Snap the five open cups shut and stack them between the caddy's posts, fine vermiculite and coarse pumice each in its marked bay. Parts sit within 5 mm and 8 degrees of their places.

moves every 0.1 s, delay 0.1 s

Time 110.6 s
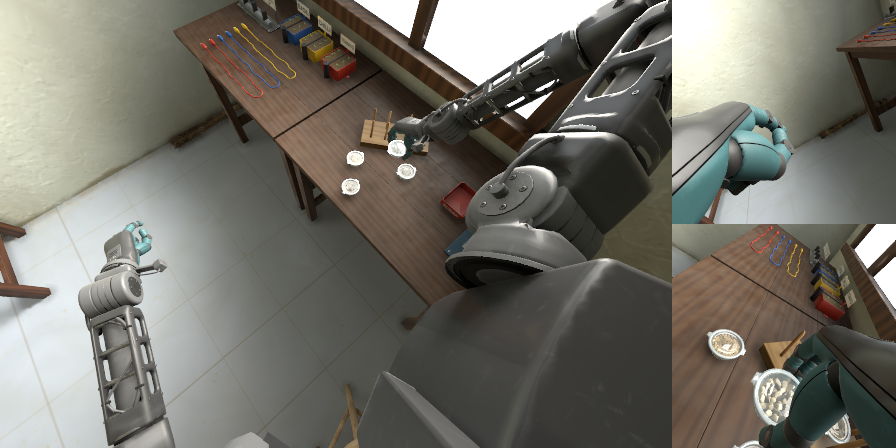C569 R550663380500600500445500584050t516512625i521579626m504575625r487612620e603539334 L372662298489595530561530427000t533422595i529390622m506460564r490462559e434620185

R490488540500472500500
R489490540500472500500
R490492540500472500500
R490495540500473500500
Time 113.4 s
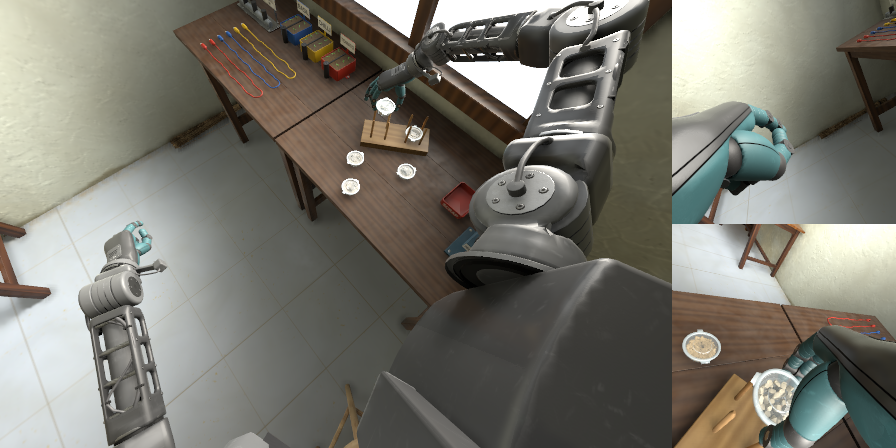C569 R542657416501600499401501513050t516512625i521579626m504575625r487612620e595563346 L372662298489595530561530427000t533422595i529390622m506460564r490462559e434620185

hold
hold
hold
hold
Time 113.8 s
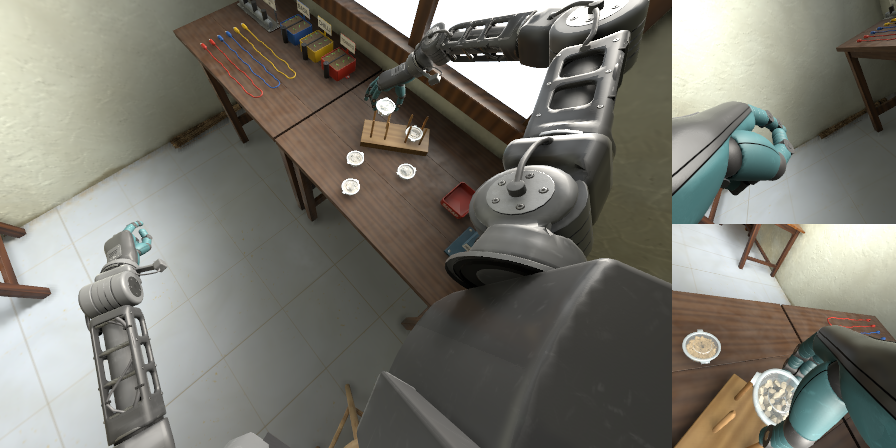C569 R542657416501600499401501513050t516512625i521579626m504575625r487612620e595563346 L372662298489595530561530427000t533422595i529390622m506460564r490462559e434620185

hold
hold
hold
hold
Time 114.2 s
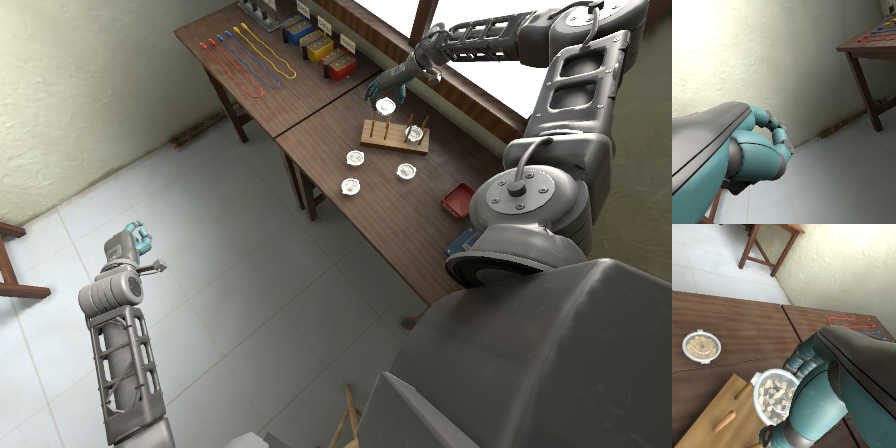C569 R542657416501600500401501513050t516512625i521579626m504575625r487612620e595563346 L372662298489595530561530427000t533422595i529390622m506460564r490462559e434620185

hold
hold
hold
hold
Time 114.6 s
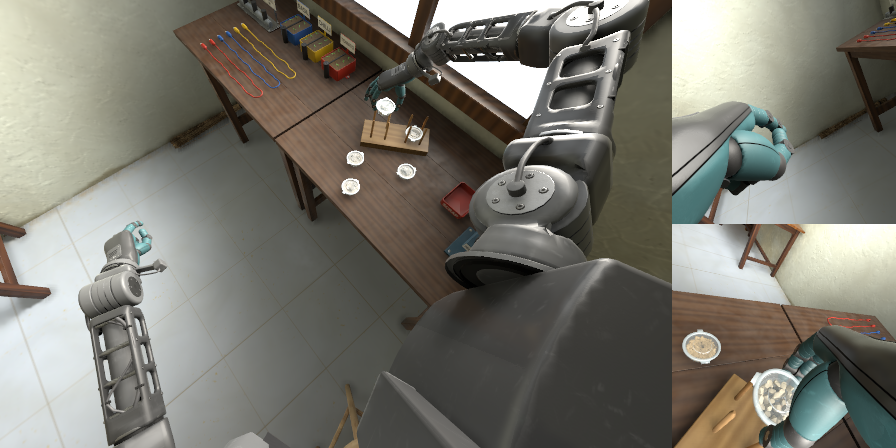C569 R542657416501600500401501513050t516512625i521579626m504575625r487612620e595563346 L372662298489595530561530427000t533422595i529390622m506460564r490462559e434620185

hold
hold
hold
hold
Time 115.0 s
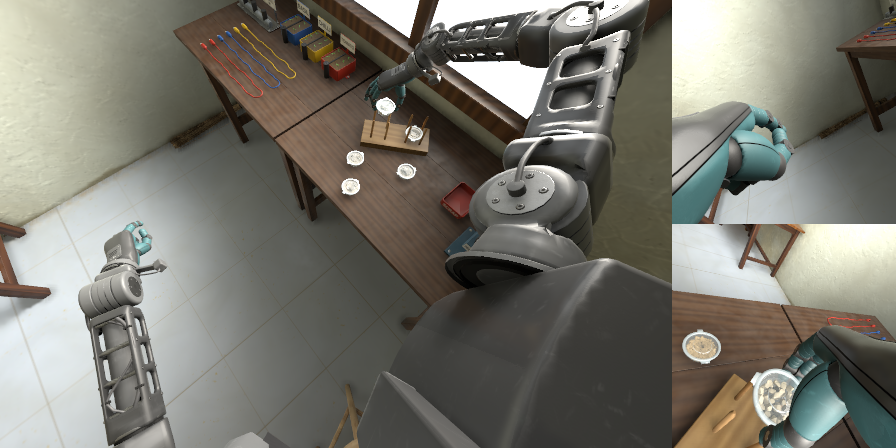C569 R542657416501600500401501513050t516512625i521579626m504575625r487612620e595563346 L372662298489595530561530427000t533422595i529390622m506460564r490462559e434620185

hold
hold
hold
hold
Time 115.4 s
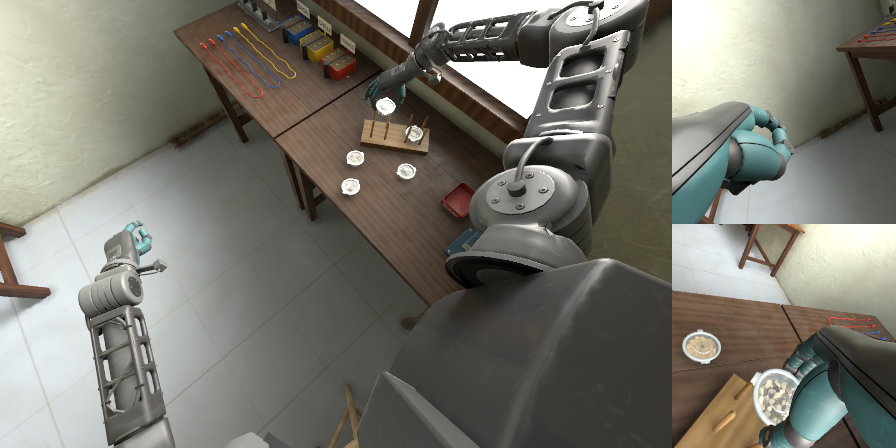C569 R542657416501600500401501513050t516512625i521579626m504575625r487612620e595563346 L372662298489595530561530427000t533422595i529390622m506460564r490462559e434620185

hold
hold
hold
hold
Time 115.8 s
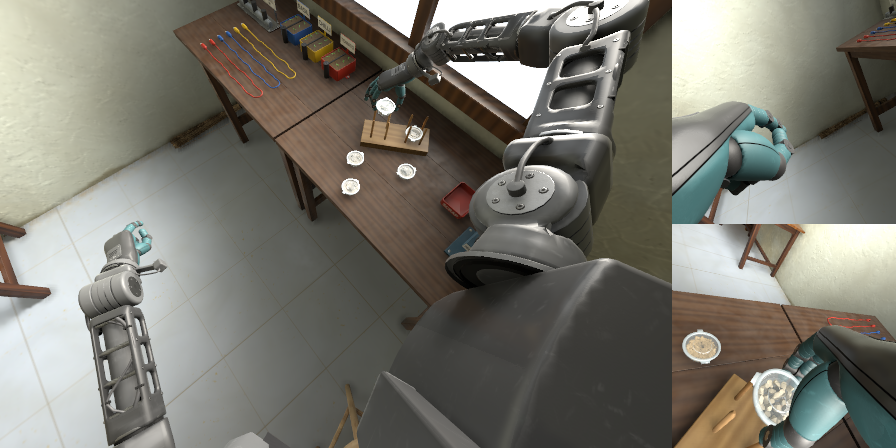C569 R542657416501600500401501513050t516512625i521579626m504575625r487612620e595563346 L372662298489595530561530427000t533422595i529390622m506460564r490462559e434620185

hold
hold
hold
R498505500
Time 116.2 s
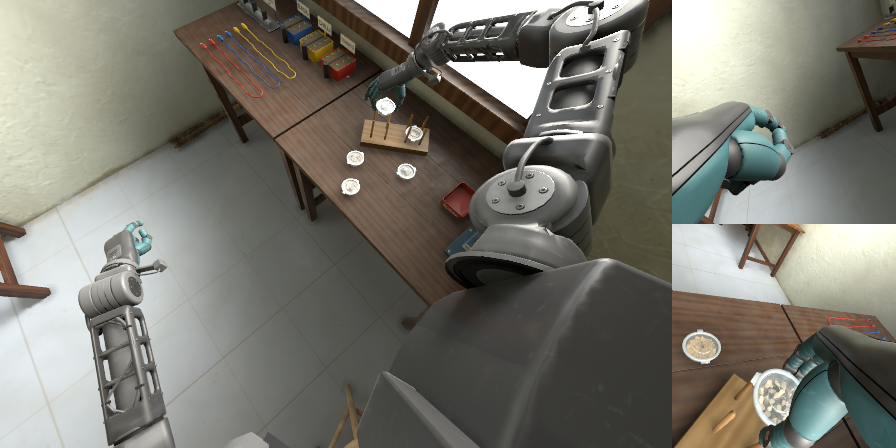C569 R542657416501600500401501513050t516512625i521579626m504575625r487612620e595563346 L372662298489595530561530427000t533422595i529390622m506460564r490462559e434620185

R497511499
R497516499
R499519499
R500521499
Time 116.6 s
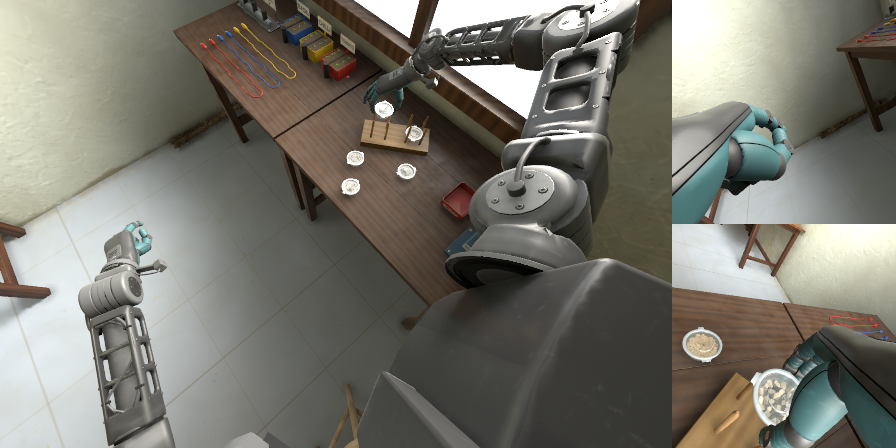C569 R541661416501600500401501513050t516512625i521579626m504575625r487612620e593565347 L372662298489595530561530427000t533422595i529390622m506460564r490462559e434620185

R500522500
R499522500
R500522500
R500522500
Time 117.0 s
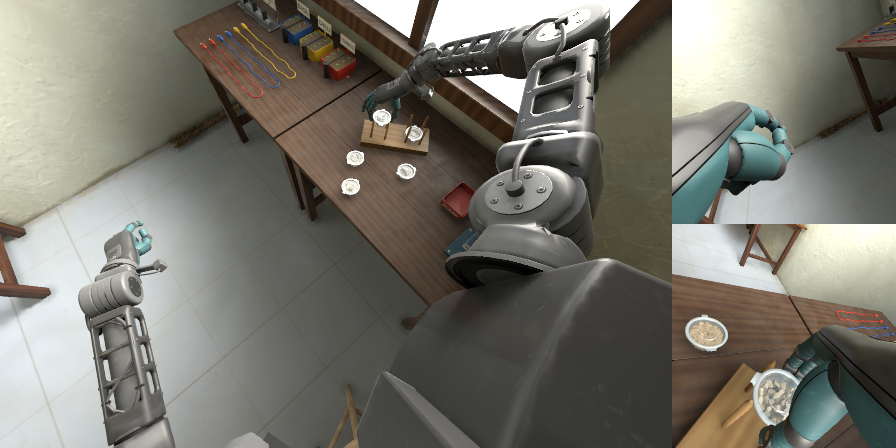C569 R541670415500600499401501513050t516512625i521579626m504575625r487612620e590570349 L372662298489595530561530427000t533422595i529390622m506460564r490462559e434620185

R500522500
R500521499
R500519499
R500512500
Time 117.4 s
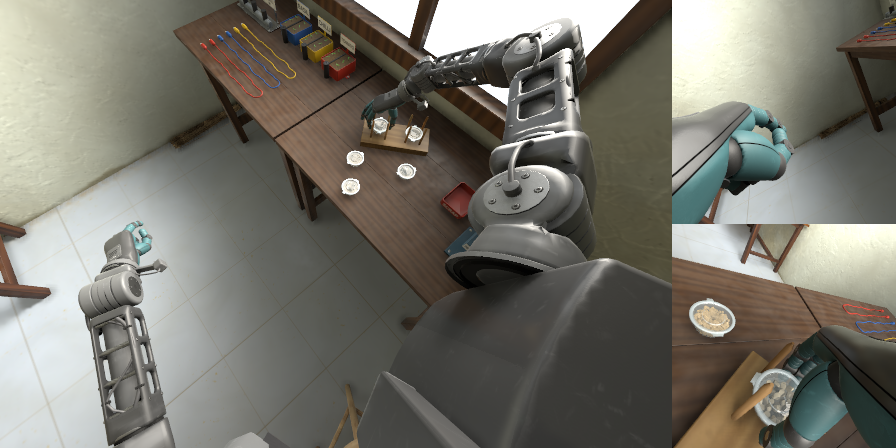C569 R541679415500600499401500513050t516512625i521579626m504575625r487612620e586575350 L372662298489595530561530427000t533422595i529390622m506460564r490462559e434620185

hold
hold
Ri500498500
hold
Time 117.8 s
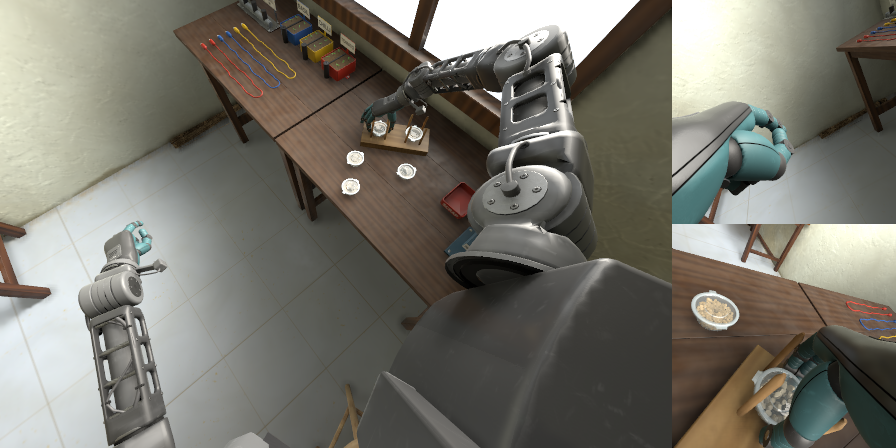C569 R541682415501600500401501513050t516513625i521579626m504575625r487612620e585577351 L372662298489595530561530427000t533422595i529390622m506460564r490462559e434620185

hold
hold
Rt499494500i500504500m500503500
Rt498492500m500504501
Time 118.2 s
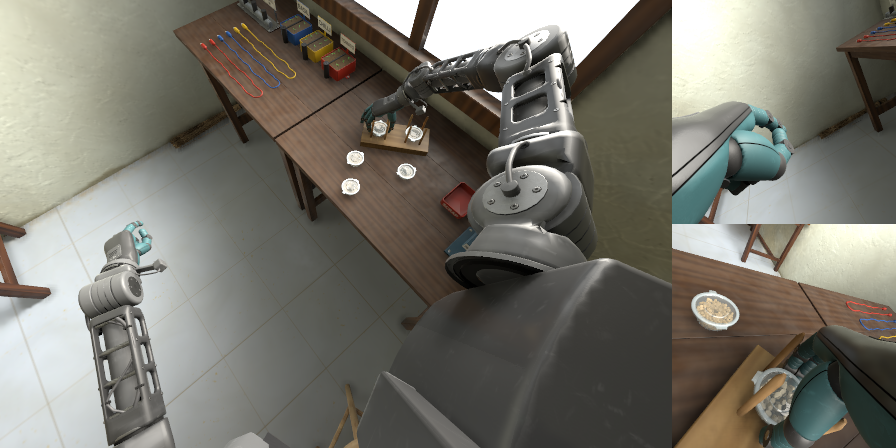C569 R541682415501600500401501513049t516512625i521578626m504575625r487612620e585577351 L372662298489595530561530427000t533422595i529390622m506460564r490462559e434620185

Rt498490500i499505500m500504501
Ri499505500m500504501
Ri500504500m500503500
Ri500504500m500503500
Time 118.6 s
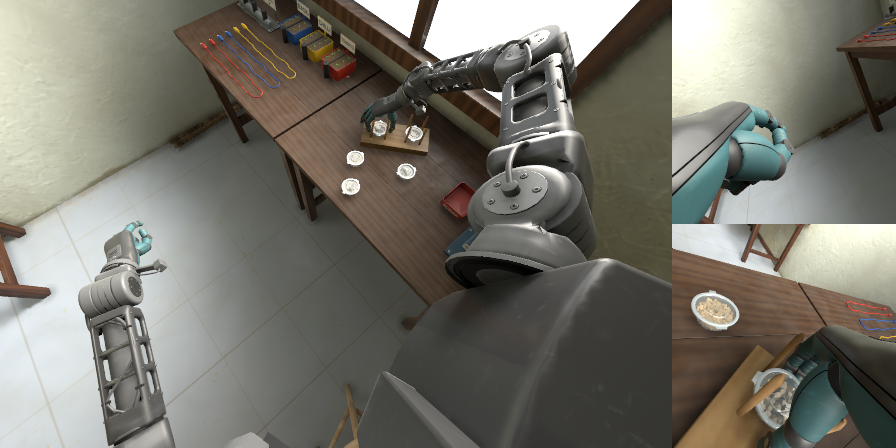C569 R541682415501600500401501513064t515503625i520584626m504580626r487612620e585577351 L372662298489595530561530427000t533422595i529390622m506460564r490462559e434620185

Ri500504500m500503500
Ri500504500m500503500
Ri500504500m500503500
Rm500503500
hold
Rm500503499
R500498500m500506499
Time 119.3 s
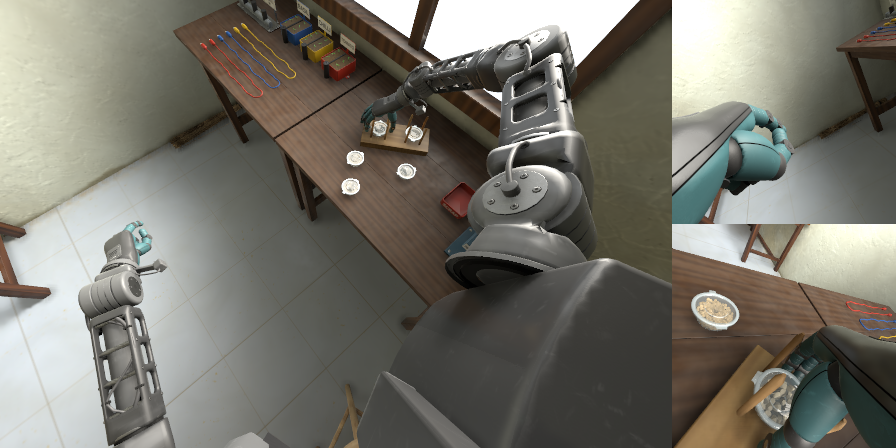C569 R541682415501600500401501513072t514502625i521591626m504586626r487612620e585577351 L372662298489595530561530427000t533422595i529390622m506460564r490462559e434620185

R500490500
R500481500
R501474501
R500471501
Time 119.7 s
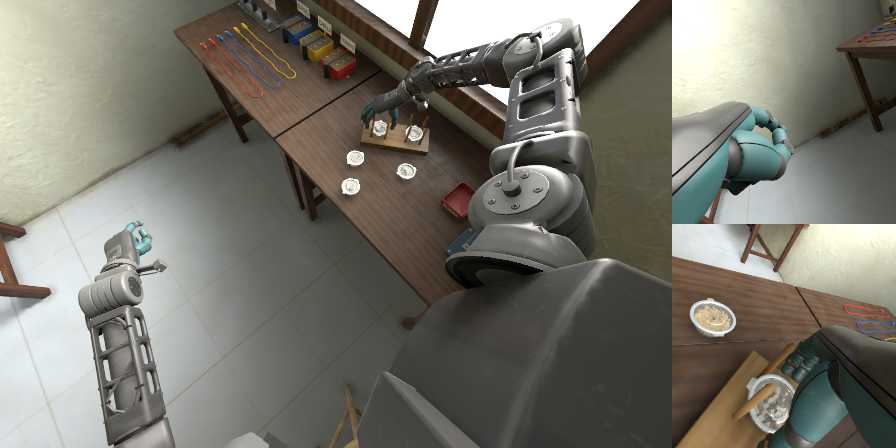C569 R541677415501600500401501513075t514502625i521591626m504592625r487612620e587574350 L372662298489595530561530427000t533422595i529390622m506460564r490462559e434620185

R500470500
R500470500
R500469499500499500500
R499469498500495500500e512489494
